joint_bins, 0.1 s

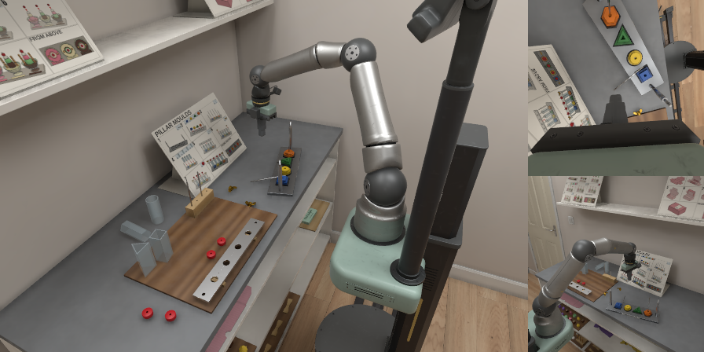R joints 58 34 49 91 -27 66 -79, 539 -217 1029, 3 1 -100, -97 25 -2, 0. Torso joints 508. Camera -29 874 1671, 38 -73 -57, -90 -43 -5

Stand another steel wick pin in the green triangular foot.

125 129 126 127 127 129 132 0 128
